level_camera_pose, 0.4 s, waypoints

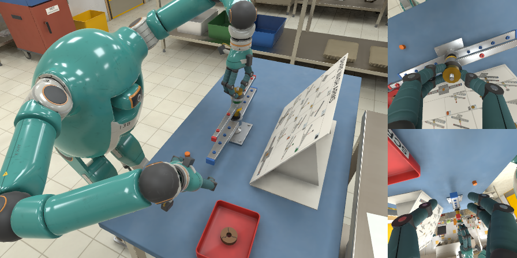R -13 551 460, 27 70 66, -85 -15 50, 58, tips 0 -38 146, 12 37 146, -12 37 147. L 123 483 741, 1 100 0, 77 -1 64, 24, tips 0 21 145, 12 -19 146, -12 -21 146. Base. Camera 663, -2 66 76, 100 4 0
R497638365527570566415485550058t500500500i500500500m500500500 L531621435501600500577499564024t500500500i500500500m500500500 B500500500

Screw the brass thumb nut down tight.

R497638365527569567415485550058 L531621435501600500596499474009t500480492i500517494m500516494
